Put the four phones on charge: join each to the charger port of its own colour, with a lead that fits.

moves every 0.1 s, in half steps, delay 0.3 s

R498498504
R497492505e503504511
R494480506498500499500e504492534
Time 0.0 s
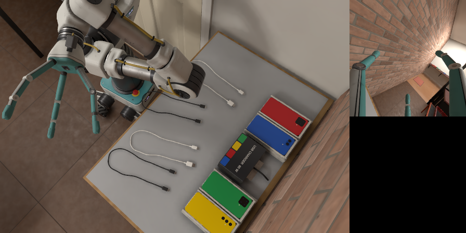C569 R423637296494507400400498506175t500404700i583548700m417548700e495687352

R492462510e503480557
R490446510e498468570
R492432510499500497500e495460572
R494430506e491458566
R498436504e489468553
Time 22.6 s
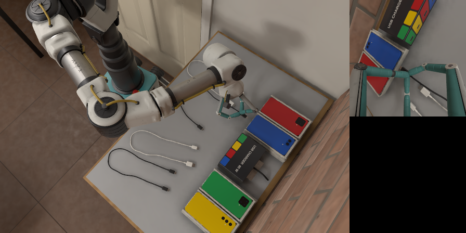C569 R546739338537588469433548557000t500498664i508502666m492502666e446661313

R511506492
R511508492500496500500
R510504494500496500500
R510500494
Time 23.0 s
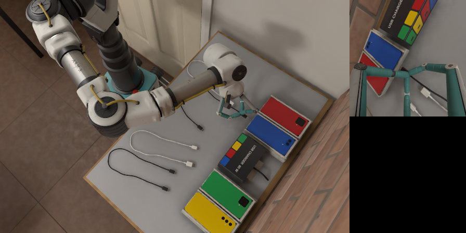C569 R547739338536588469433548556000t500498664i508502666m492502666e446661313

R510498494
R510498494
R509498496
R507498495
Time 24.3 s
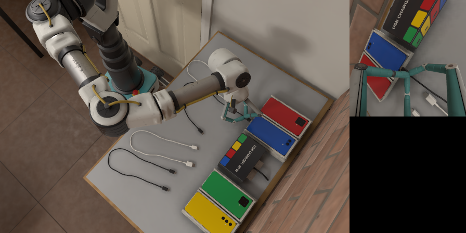C569 R550740335537588470431547555000t500498663i508503666m492503666e447662314

R514498492
R515496490
R516498488
R516498488
hold
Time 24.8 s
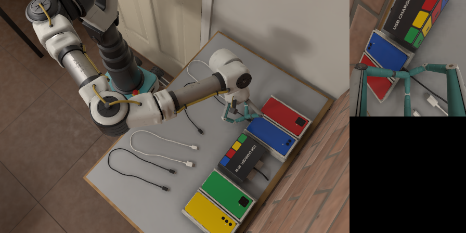C569 R551740334537588470431547555000t500499663i508504666m492504666e447662314

Rt500502499
R506498494
R501498498
R496498503
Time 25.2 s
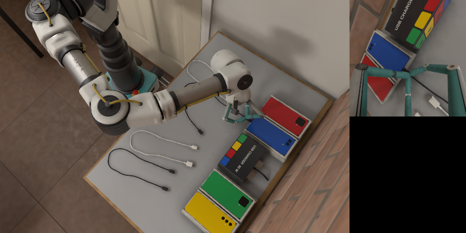C569 R552740334537588470431547555001t500500663i509506666m492506666e448662315

R494498506t500499500i491494496m508494496
Rt500495503i497498500m503499500
Rt500499501i494497498m506497498
R498498504t500504498i490495495m510496495
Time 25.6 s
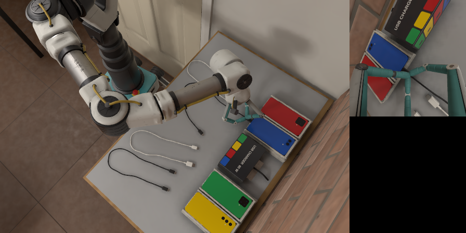C569 R552740334537588470431548555000t500500663i508504666m492504666e447662314

Rt500505497m511495494
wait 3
Rt500502499i491497495m509497495
R498496504t500494501i498501498m502501498
R495496504t500486503i505505500m495505500
R493494508t500485503i508506501m492506501e498494499
R490484510i508505502m492506502
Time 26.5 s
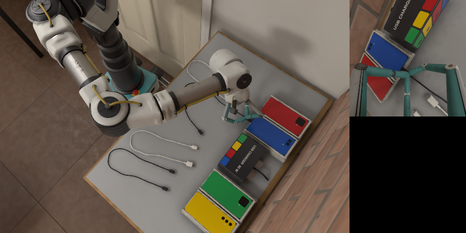C569 R551740334537588470431547555000t500498664i508503666m492503667e447662314

R484474512m496503501
R470464509500502500500m499501500
R451460505500506500500
R426466498500514500500
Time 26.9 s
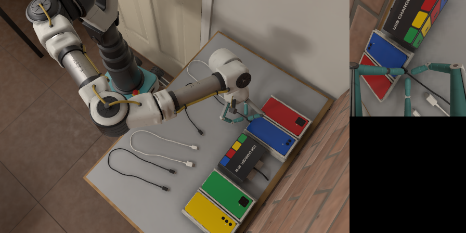C569 R550740335537588470431547555022t500483667i515508667m485508667e447661314

R405476494500520500500
R390486488501526503500
R382492486501530503500
R382494483501530503500e435492469
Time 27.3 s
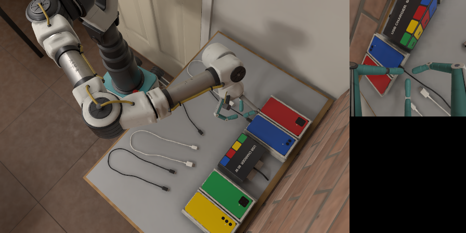C569 R544734336536588469433548557024t500482667i516509668m484509667e443658311

R385496485499530502500e435492469
R394498485499524502500e440494476
R408502489499520502500e445500479
R427502492
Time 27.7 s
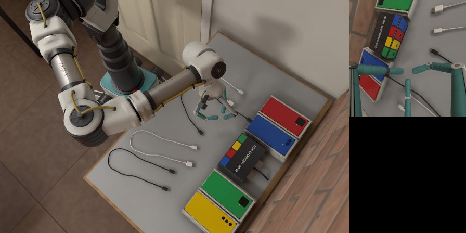C569 R525733333531588465442547567024t500482667i516509668m484509667e432657306

R443502496
R464500499
R484500500502502501500
R495498502
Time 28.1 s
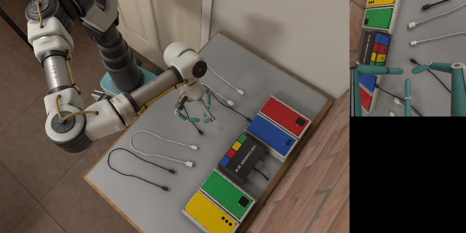C569 R509733330526588461451547573024t500482667i516509668m484509667e423656302

hold
hold
hold
hold
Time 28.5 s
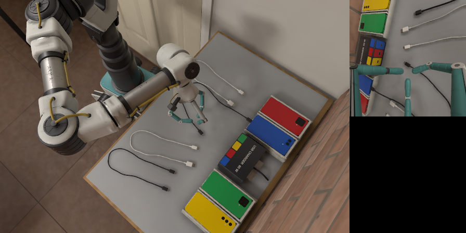C569 R505733330526588461451547574024t500482667i516509668m484509667e419656301

R502510496498496499500
R505522491498494499500
R506538485498488499500
R508544481500486500500
R507546483500488500500
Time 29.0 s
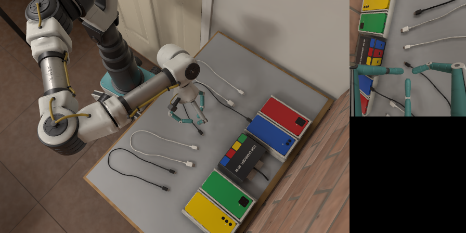C569 R505734329526588461451547573024t500482667i516509668m484509667e419656301

R505542487
R507534492498496499500
R505526496
R503516499
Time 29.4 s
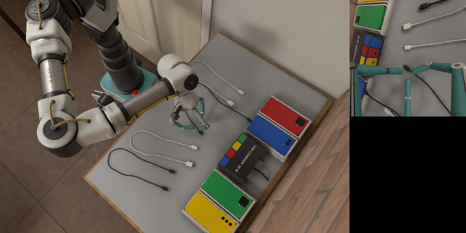C569 R506741326528588463446547570024t500482667i516509668m484509667e417660300

hold
hold
hold
R499502502t500504501i496498501m504498501
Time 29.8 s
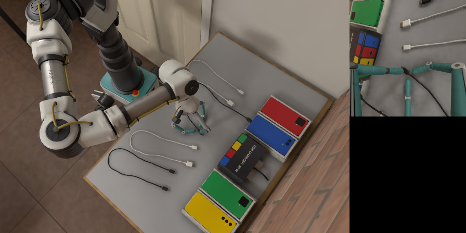C569 R507746325529588463445547569024t500482667i516509667m484509667e417662300

R499504502
Rt500505500i496498500
Rt500506499i495498500m504498500
Rm504498501
Rt500505500i496499501m504498501
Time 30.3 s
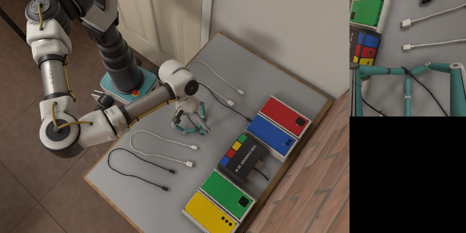C569 R507746325529588463445547569017t500485668i513507667m487507667e417662300

R499504502t500504500i496499501m504499501
R499506502t500505501i496498501m504499501
R499510502t500501500i499501500m501501500
R499514502t500503497i495498497m505498497e500502500
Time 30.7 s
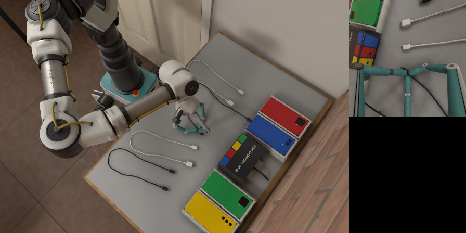C569 R507746325529588463445547569005t500492667i508504667m492504667e417663300

Rt500506495i491496494m509496494
Rt500509495i489495494m511495494
hold
Rt500506497
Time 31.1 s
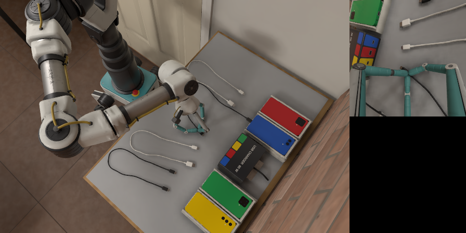C569 R507746325530588463446548569003t500493667i508504667m492503667e417663300

hold
hold
R500504500
R500500500
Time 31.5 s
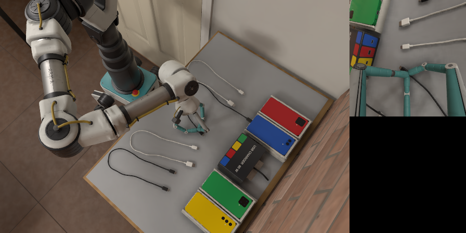C569 R507747325529588463445547569000t500497664i508502666m492502666e417662300

R500494500
R500488500
R500476500
R500466500
R501460498
R502464496
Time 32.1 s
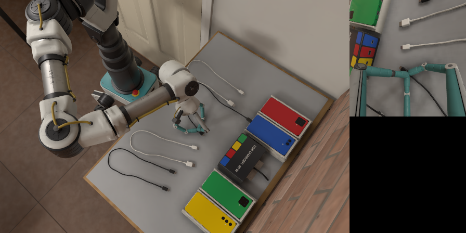C569 R507746325529588463445547569000t500497664i508502666m492502666e417662300

R502474496
hold
hold
hold
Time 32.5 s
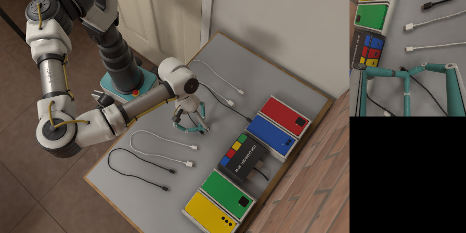C569 R507741324529588463445547569000t500497664i508502666m492502666e416660300

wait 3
R504492489500496500500
R511488472500492500500
R517484448500484500500
R521486432500478500500
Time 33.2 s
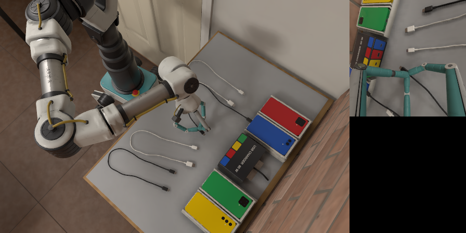C569 R508740324529588463445547569000t500497664i508502666m492502666e416659300

R528494424500474500500
R530502423501474498500e463502493
R528510436498480499500
R522510451498488499500
